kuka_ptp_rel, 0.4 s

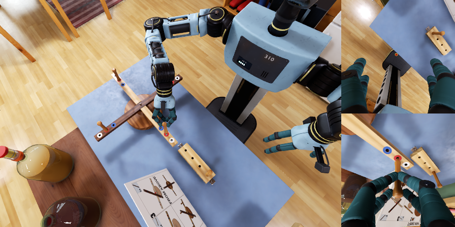R joints 74 55 -67 115 76 -74 -70, 518 -143 198, 40 31 -87, -61 79 0, 0, tips 19 -5 131, 19 5 132, -19 15 131, -19 -16 131. L joints 118 66 -83 117 -63 113 4, 361 258 341, 0 0 -100, 60 -80 0, 112, tips 19 66 131, 19 -66 131, -19 -66 131, -19 66 131. Torso joints 654. Base. Camera 698 104 910, -28 -32 -90, -67 74 -5

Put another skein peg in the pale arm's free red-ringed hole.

R: PTP_REL {A1 -0.21, A2 -0.73, A3 -0.32, A4 -0.62, A5 -0.58, A6 0.27, A7 0.08}
